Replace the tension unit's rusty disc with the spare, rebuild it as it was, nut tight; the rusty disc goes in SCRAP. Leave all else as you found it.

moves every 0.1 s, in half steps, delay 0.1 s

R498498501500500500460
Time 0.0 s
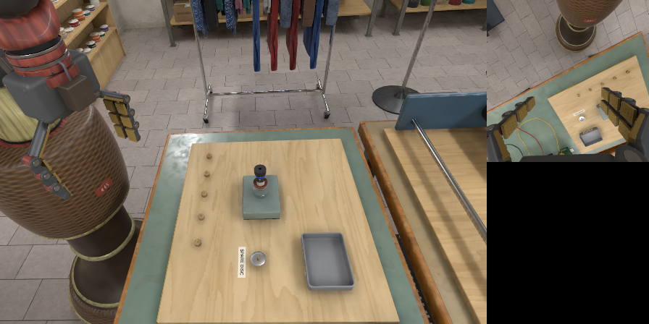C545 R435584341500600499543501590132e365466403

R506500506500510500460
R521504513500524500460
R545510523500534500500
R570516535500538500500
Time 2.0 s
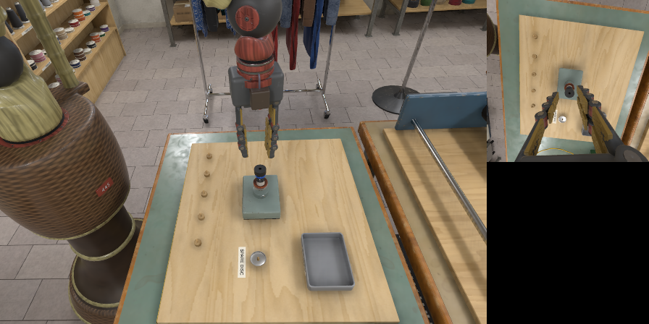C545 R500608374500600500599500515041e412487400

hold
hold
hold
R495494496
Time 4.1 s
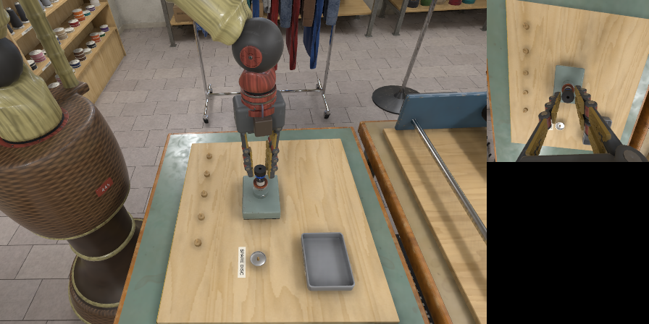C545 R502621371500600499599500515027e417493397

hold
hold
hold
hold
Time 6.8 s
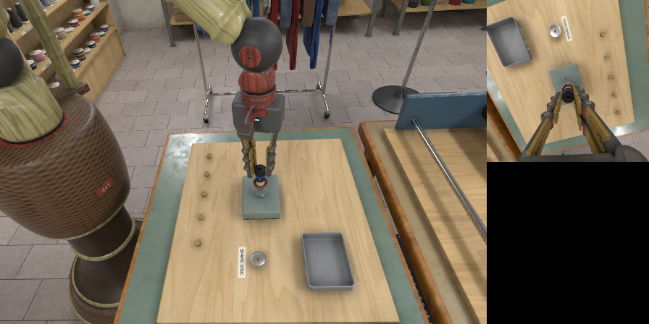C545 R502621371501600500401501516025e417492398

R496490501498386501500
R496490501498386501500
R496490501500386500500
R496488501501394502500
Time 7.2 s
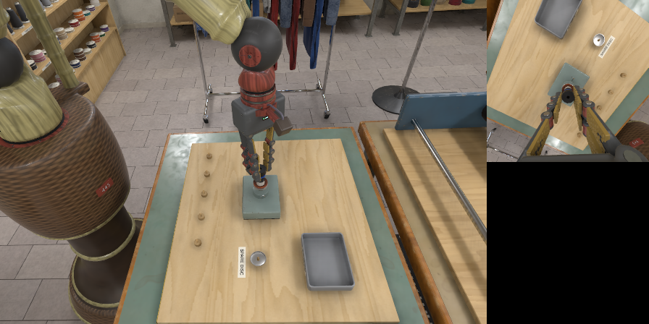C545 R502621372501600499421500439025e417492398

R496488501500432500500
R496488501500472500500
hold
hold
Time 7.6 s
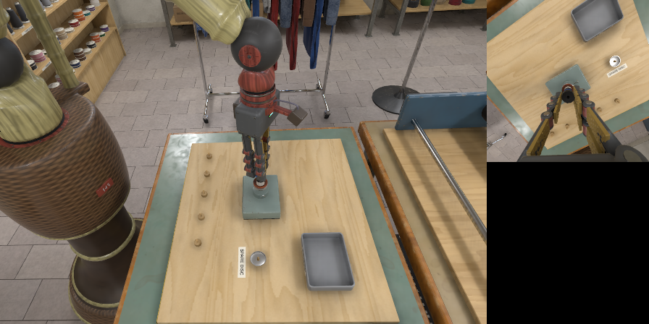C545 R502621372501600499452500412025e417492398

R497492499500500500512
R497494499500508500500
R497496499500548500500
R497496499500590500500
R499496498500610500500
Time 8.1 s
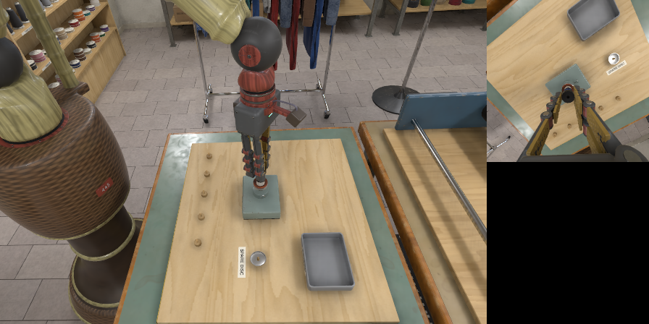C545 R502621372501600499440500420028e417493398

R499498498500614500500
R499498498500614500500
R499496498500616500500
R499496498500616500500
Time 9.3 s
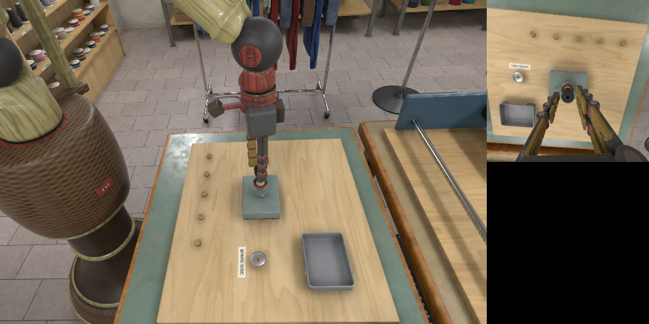C545 R502621371500600499498501600037e417493397

R497496499500614500500
R496498501500614500500
R496498501500616500500
R496496501500616500500
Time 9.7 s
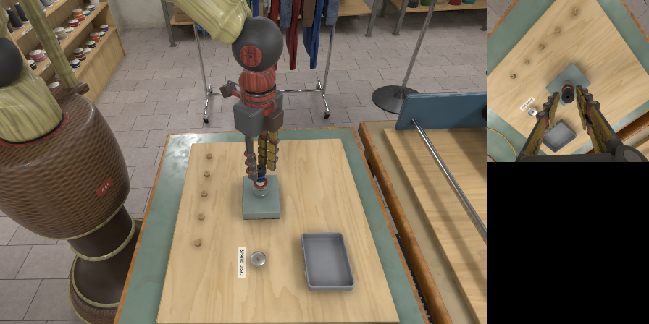C545 R502621371500600499572500569037e417493397

R497496499500614500500
R497496499499614498500
R497496499499614498500
R496496501500614500500
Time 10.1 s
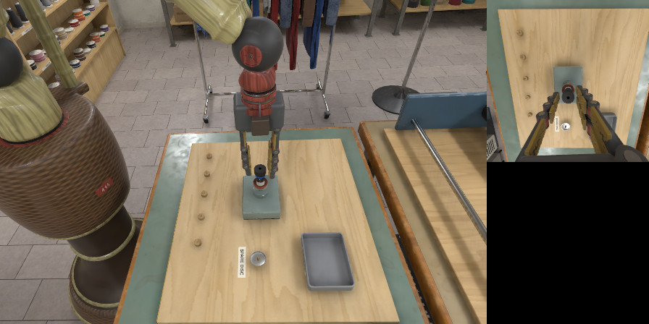C545 R502621371500600499600500492037e417493398

R496496501502614499500
R497496499500616500500
R497496499500616500484
R497496499499614498500
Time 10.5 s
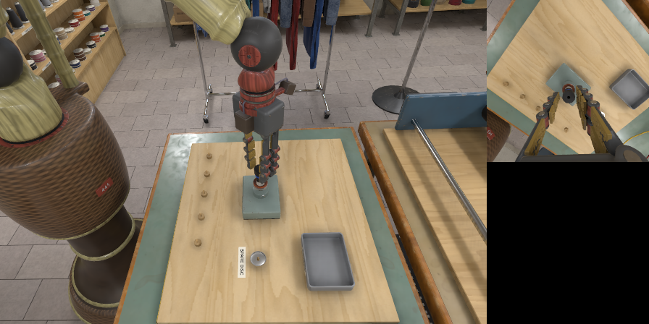C545 R501621372500600500561500421037e417493398

R497498499499606498500
R497496499500570500500
R497496499500520500500
R497496499500458500500
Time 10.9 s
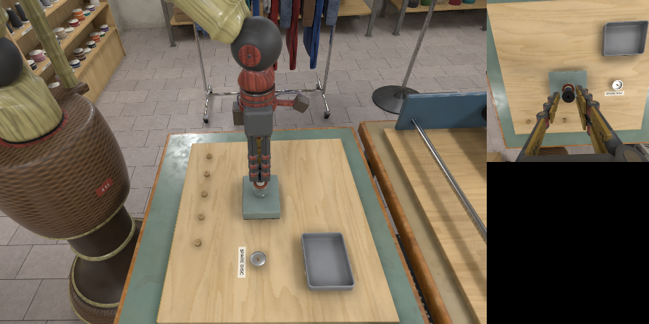C545 R501621372500600499495499400035e417493398

R497496499500412500500
R496496501500390500500
R496496501500384500500
R496496501500384500500
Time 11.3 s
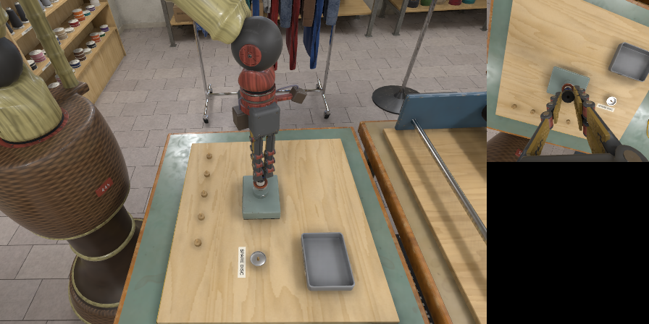C545 R502620371500600499544499410026e417493398

R496496501501384502500
R496496501501384502500
R497494499503386501500
R497494499503386501500
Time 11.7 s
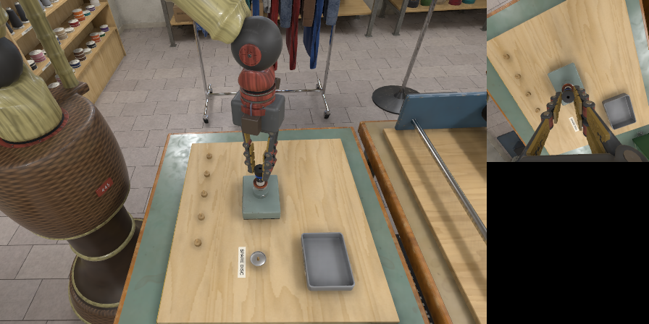C545 R502620371500600499596499473026e417493398

R497494499501384502500
R497494499500384500500
R496494501500386500500
R497494499500386500500
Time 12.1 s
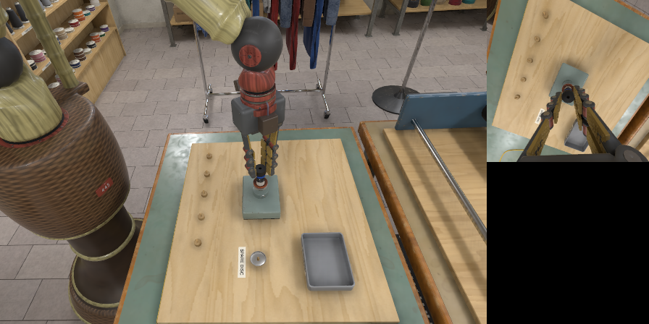C545 R502620371500600499585500553026e417493398

R497494499500384500500
R497494499500384500500
R497494499500386500500
R497492502500386500500
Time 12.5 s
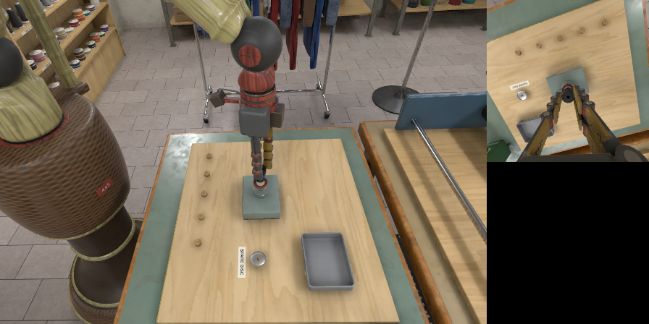C545 R502620371501600499517500599025e417493398

R497492502500384500500
R497492502500384500500
R497492502500384500500
R497492502498386501500
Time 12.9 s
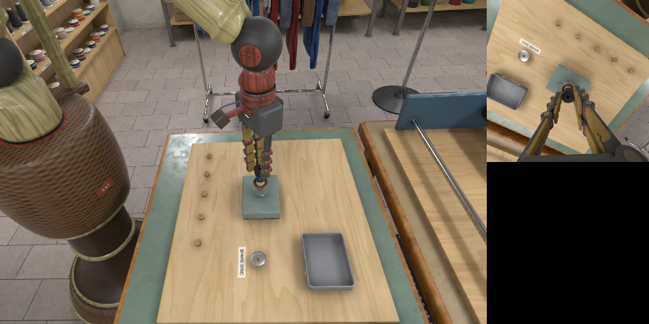C545 R502620371501600500439501579025e416493398

R497492502498386501500
R496492501500384500500
R496492501501384502500
R496490501501386502500
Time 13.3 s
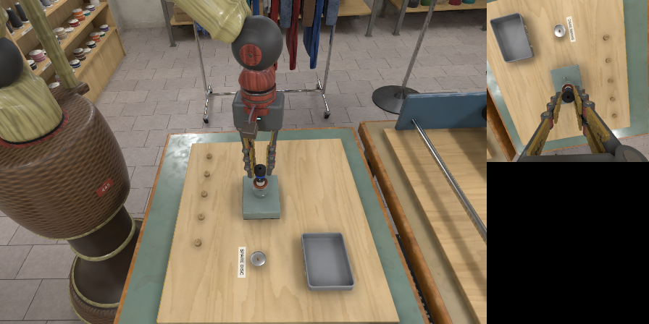C545 R502620371501600499400501507025e416493398

R496490501500386500500
R496490501500384500500
R496490501500392500500
R496490501500430500500
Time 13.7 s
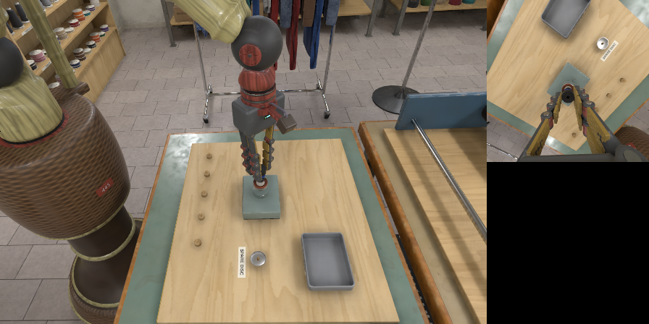C545 R502620372500600499427500431025e416493398

hold
hold
hold
R496494501500502500511
R496496501500510500500
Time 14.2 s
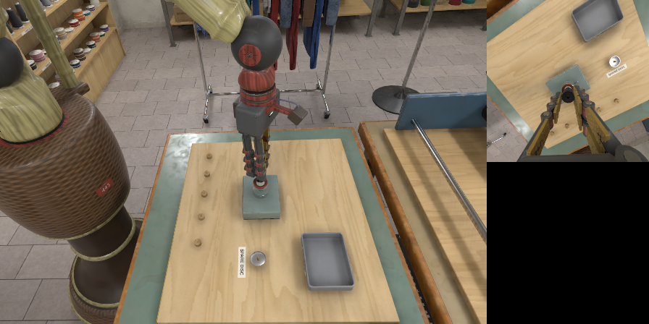C545 R502620372501600499452500412025e416493398

R497496499500548500500
R497498499500590500500
R497498499500612500500
R499498498500616500500
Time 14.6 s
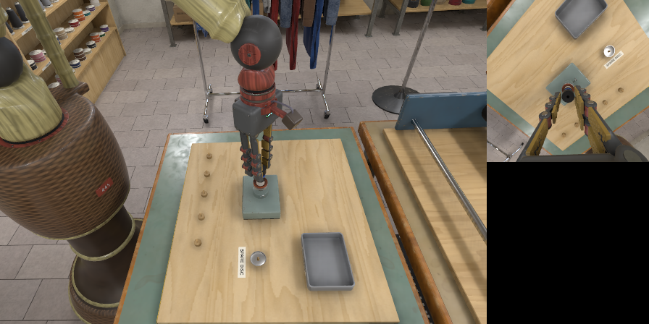C545 R502620372501600499426500432034e416493398

R499498498500614500500
R499498498500614500500
R497496499500614500500
R496494498500614500500
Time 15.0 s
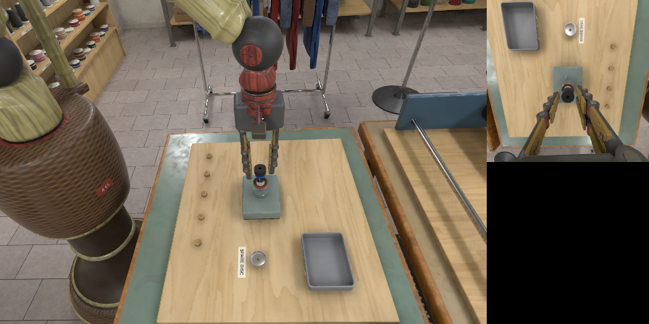C545 R502621372500600499400500509037e417494398

R496494498499616498500
R498496497499616498500
R497498499502614499500
R497498499502614499500
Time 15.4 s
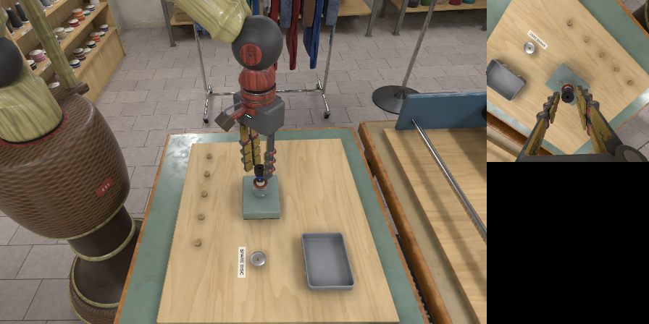C545 R502620371500600499432501573037e417493398

R496496498500614500500
R496496498500614500500
R497496499500616500500
R496496501500616500500
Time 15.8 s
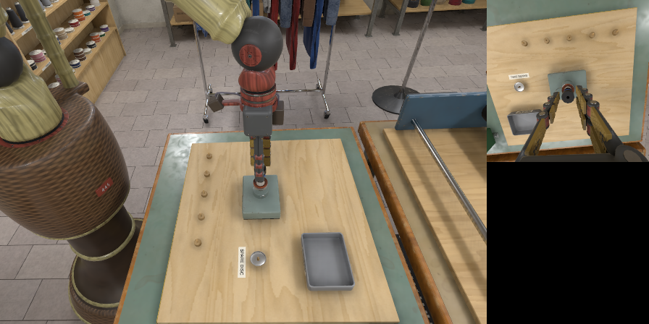C545 R502620371500600499518501598037e417493398

R496496501500614500500
R496496501500614500500
R497496499500614500500
R497498499500614500500
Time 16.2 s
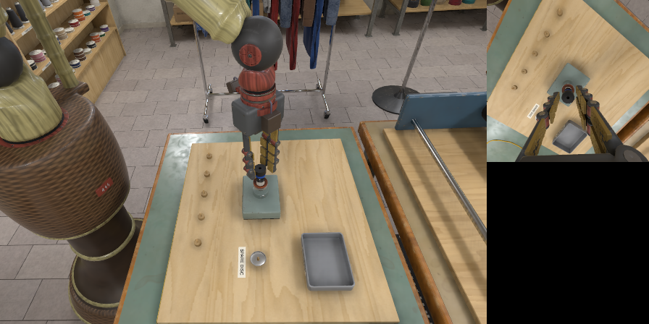C545 R502620372500600499585500552037e417493398

R497498499499616498500
R497496499499616498500
R496494501500614500500
R496496501502614499500
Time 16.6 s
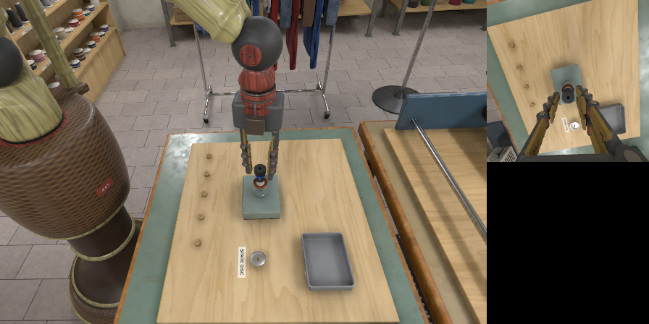C545 R502620372500600499596500472037e417493398

R497498499499614498500
R497498499500614500485
R497496499500614500500
R497496499500608500500
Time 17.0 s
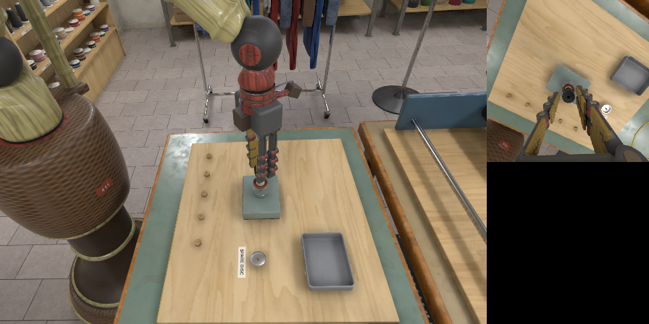C545 R501620372500600499544499410037e417493398

R497496499499570498500
R497498499500520500500
R497496499500458500500
R498496501500412500500
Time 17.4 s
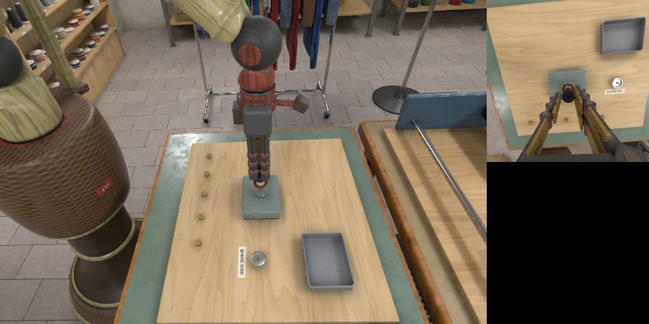C545 R502620372500600499494499400029e417493398

R497496502502390499500
R497496502502384499496
R497494502500382500500
R497494502500382500500
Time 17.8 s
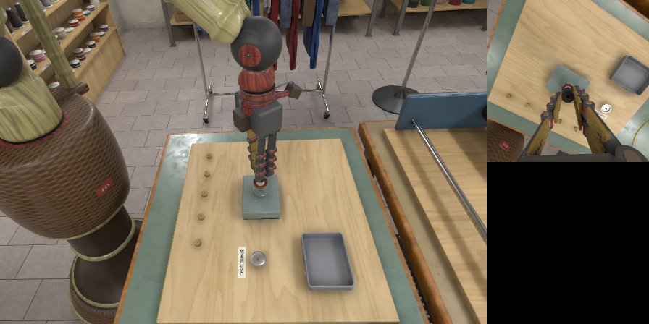C545 R502620371500600499561499421025e416493398

R496494501500384500500
R496494501501384502500
R496494501501384502500
R496494501501384502500
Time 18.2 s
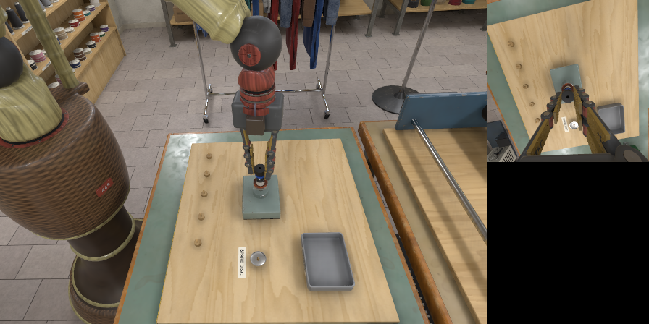C545 R502620371501600499600499493025e416493398

R496494501501384502500
R496494501501382502500
R496494501501382502500
R496492501501384502500
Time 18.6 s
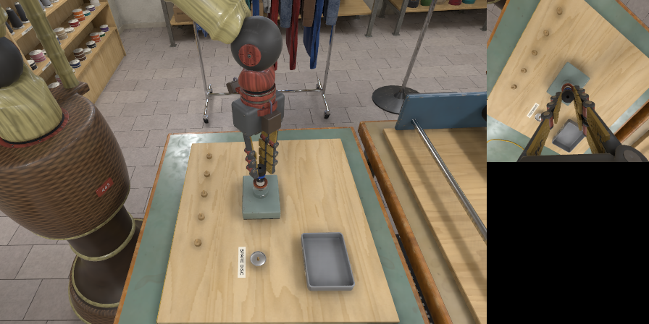C545 R502620371501600499572500569025e416493398

R496492501501384502500
R496492501500384500500
R496492501500384500500
R496492501500384500500
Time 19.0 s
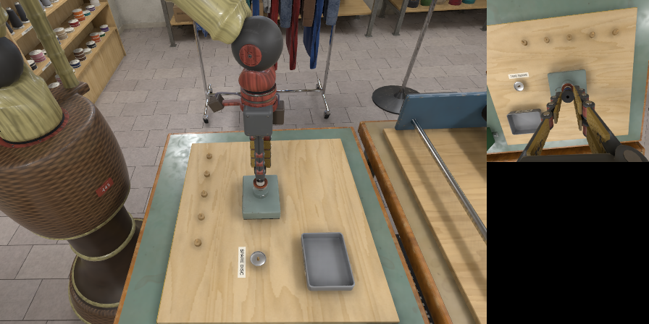C545 R502620371501600500497500600025e416493398

R496492501498384501500
R497492499498384501500
R497492499500382500500
R497492499500384500500
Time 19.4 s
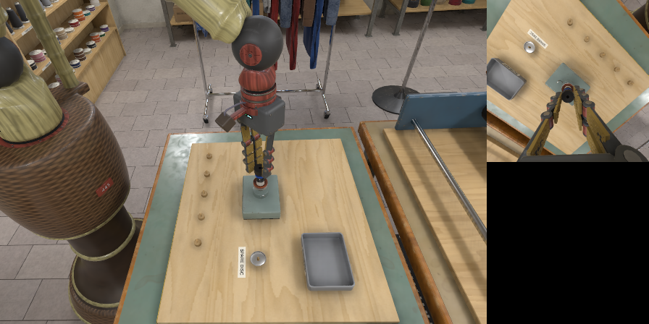C545 R502620372500600499424501565025e416493398

R497490499500386500500
R497490499500384500500
R497490499500384500500
R497490499500384500500
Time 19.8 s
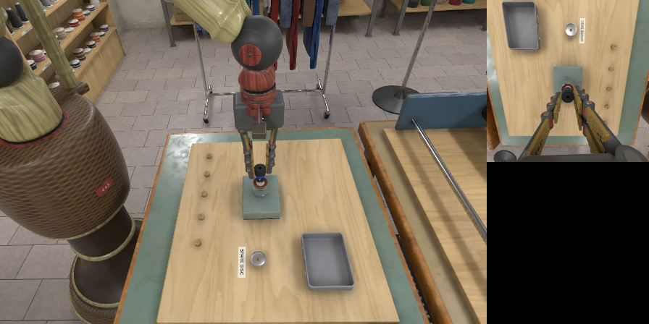C545 R502620372500600499401500487025e416493398

R497490499500386500500
R497490499500394500500
R498490501500432500500
R498490501500472500500
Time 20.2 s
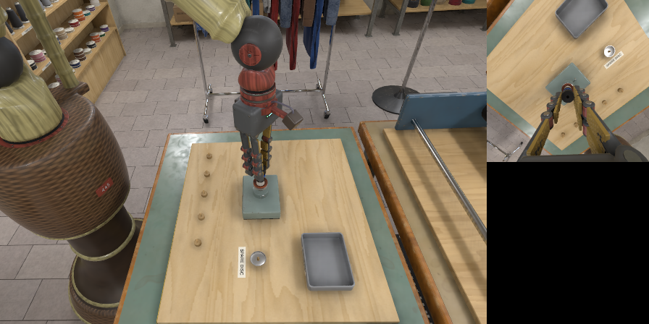C545 R502620372500600499441500419025e416493398

hold
hold
R498494501500502500511
R498496501500510500500
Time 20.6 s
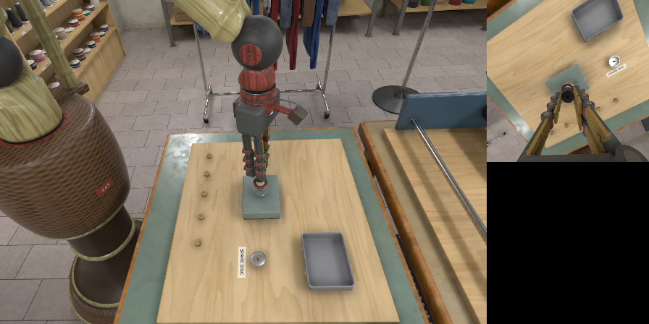C545 R502620372500600499452499412025e416493398

R498496501500548500500
R498496501502590499500
R500496500501612497500
R500496500499618498500
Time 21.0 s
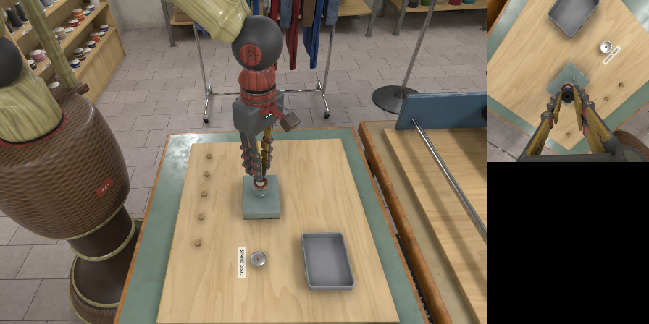C545 R502620372500600500420500439025e416494398

R499496498500618500500
R496500498500618500500
R495500496500616500500
R494498499502614499500
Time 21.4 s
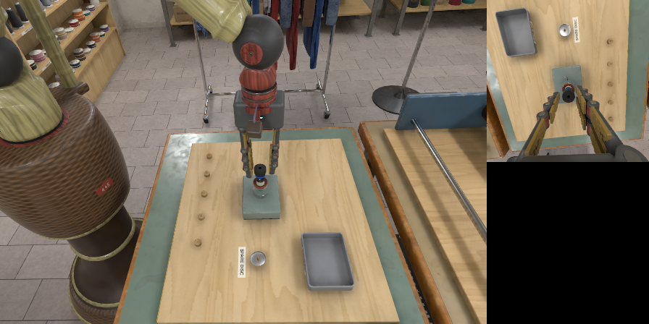C545 R502620372500600499402500520036e417494398

R494496499502614499500
R494498499500614500500
R497496499500614500500
R497496499500616500500
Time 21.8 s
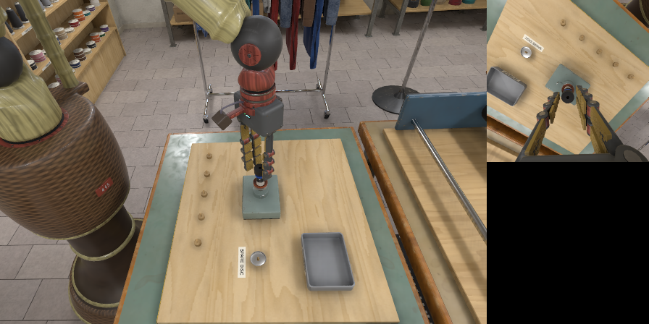C545 R502620371500600499448501586036e416494398

R497496499500616500500
R496498498500614500500
R496498498500614500500
R496496498500614500500
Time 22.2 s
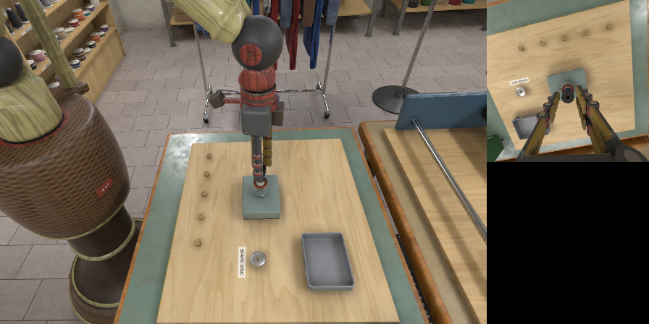C545 R502620371500600499529501596036e416494398

R496496501500614500500
R496496501500616500500
R496496501499616498500
R497496499499614498500
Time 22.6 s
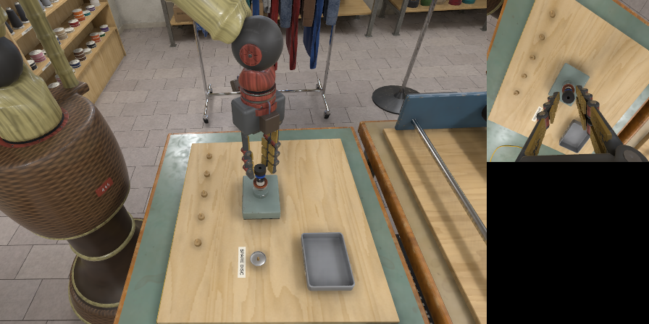C545 R501620371500600499590501543036e416494398

R497496499502614499500
R497496499502614499500
R497496499500614500500
R498496501500614500500
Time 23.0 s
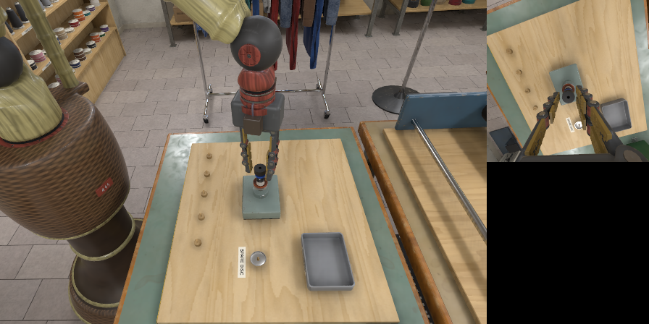C545 R501620371500600500593500462036e416494398

R498496501500616500500
R497496499500616500485
R497498499499614498500
R497498499499606498500
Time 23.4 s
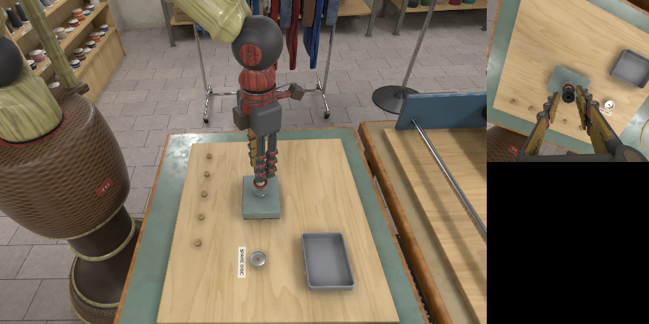C545 R502620372500600500534500406036e416494398

R496496501500570500500
R497494499500520500500
R497496499500458500500
R498496501500412500500
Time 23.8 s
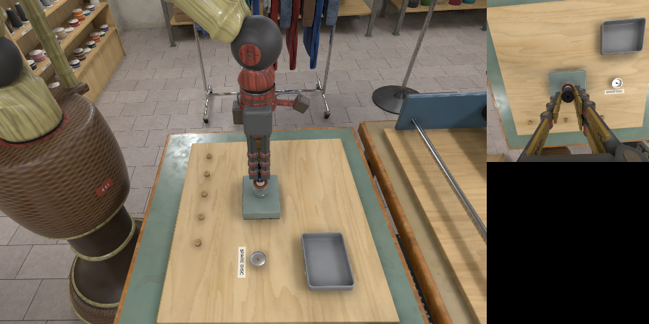C545 R502620372500600499498499400027e416494398

R497496499500390500500
R497496499500384500500
R497496499500382500500
R497494499500384500500
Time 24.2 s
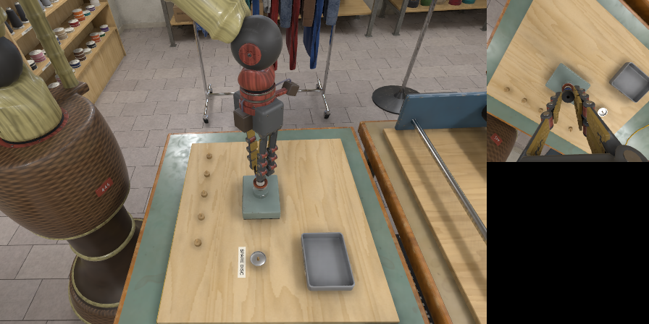C545 R502620371500600499570499428026e416494398

R497494499503386501500
R497494499503386501500
R497494499500384500500
R497494499500384500500
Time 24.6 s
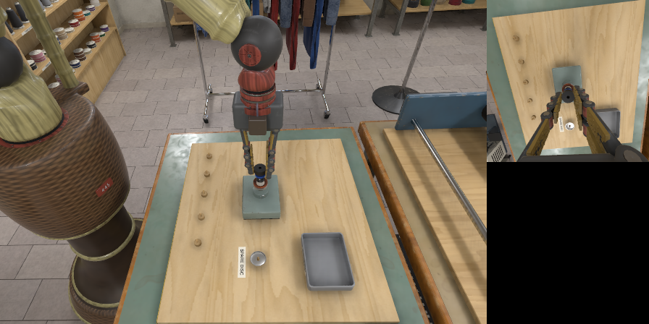C545 R502620371500600499600500503026e416494398

R497494499500384500500
R497494499500386500500
R497494499500386500500
R497492499500384500500
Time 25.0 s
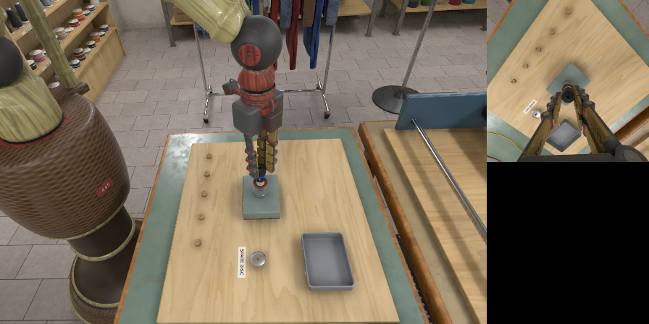C545 R502620371501600499564500576025e416493398

R497492499501384502500
R497492499501384502500
R496492501500386500500
R496492501500386500500
